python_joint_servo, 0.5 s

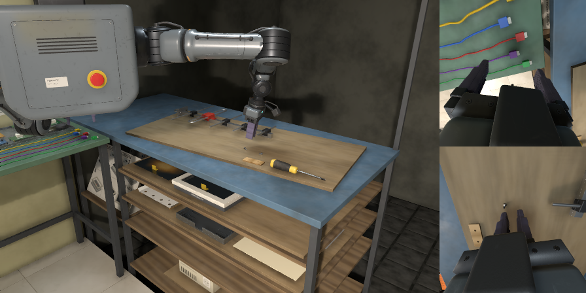R joints 87 125 -107 108 -64 4 29, 163 -624 74, 16 10 -98, 69 -73 4, 19. L joints 35 -13 -23 74 9 -111 18, 569 12 90, 0 0 -100, 0 -100 0, 94. Torso joints 488. Base. Camera -1044 -26 568, 86 -33 -38, -36 -93 0
right.servo_j([1.511, 2.178, -1.862, 1.885, -1.113, 0.073, 0.500])
right.gripper.move(0.019)
left.servo_j([0.615, -0.227, -0.395, 1.286, 0.149, -1.939, 0.311])
left.gripper.move(0.094)
torso.move(0.488)
base.move(0.000, 0.000, 0.000)

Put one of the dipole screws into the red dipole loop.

right.servo_j([1.521, 2.335, -1.895, 1.880, -1.104, 0.110, 0.539])
left.servo_j([0.614, -0.227, -0.395, 1.281, 0.148, -1.932, 0.311])
torso.move(0.491)
